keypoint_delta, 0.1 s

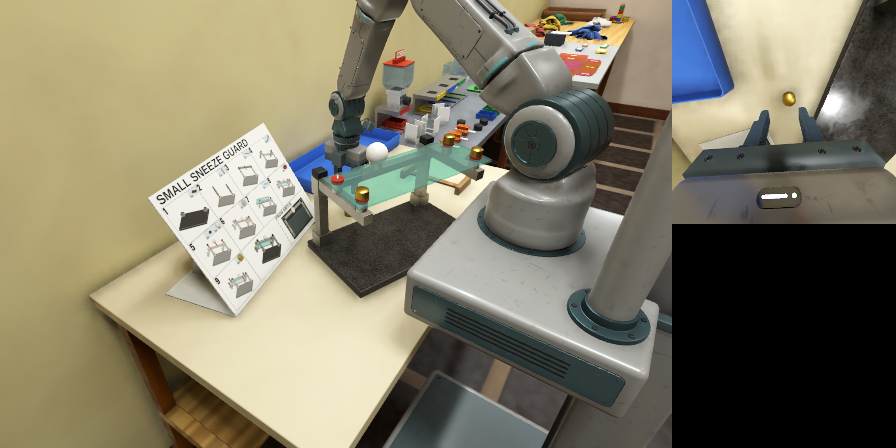R 17 542 982, -1 100 1, 79 1 -61, 42. Base. Camera 630, -1 56 83, 100 2 0

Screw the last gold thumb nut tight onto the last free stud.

R506517494499500500499500500 B500500500
